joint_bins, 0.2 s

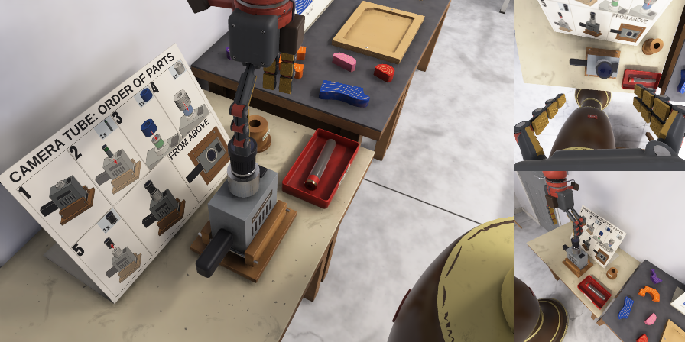R joints -4 -4 23 108 0 52 167, 484 28 337, 0 0 -100, 28 -96 0, 132. Torso joints 267. Camera 213 402 756, 39 -53 -75, -80 -60 0

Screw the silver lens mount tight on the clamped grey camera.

127 119 126 135 128 133 127 255 128
